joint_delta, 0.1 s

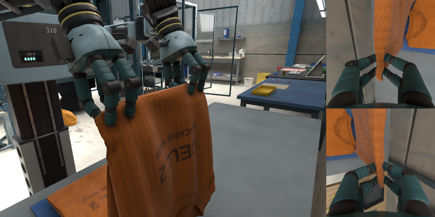R joints 88 19 -75 65 65 -84 43, 669 -110 387, 43 0 -90, 90 1 43, 2, tips 17 -11 129, 19 7 128, -19 9 129, -19 -7 128. L joints 93 19 -83 65 -109 80 -133, 668 106 388, 43 0 -90, -90 -1 -43, 2, tips 19 10 128, 19 -8 128, -19 -11 129, -19 9 128. Torso joints 842. Base. Camera 900 -274 486, -61 73 -31, 77 64 -2

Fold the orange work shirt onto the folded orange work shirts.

R492473495441477548477498t501525485i500467474m500464473r500534473 L490473491442479455479498t500477486i500533476m500536473r500466475 B500500500
